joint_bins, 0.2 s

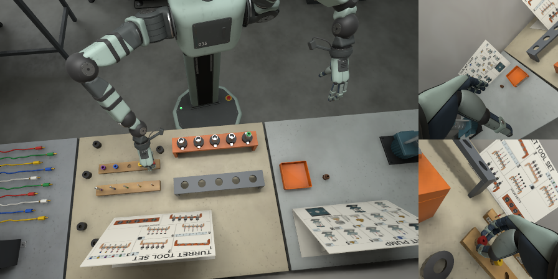R joints 117 51 9 110 5 29 -45, 468 -355 38, 0 0 -100, 100 -10 0, 16, tips 12 25 104, 20 53 105, 5 53 105, -8 34 55. L joints 156 -14 -59 124 -56 -11 -15, 430 344 354, 0 0 -100, -100 0 0, 81, tips 13 10 103, 18 -89 104, 3 -89 105, -11 -90 102. Torso joints 760. Base. Camera 785 -162 1087, -33 7 -94, 23 97 0

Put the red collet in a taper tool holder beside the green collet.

126 127 129 127 127 128 128 41 128 126 128 128 127 128 128 128 128 128 128 128 128 128 128 128 128 128 128 255 128 128 128 128 128 128 128 128 128 128 128 128 128 128 128 128
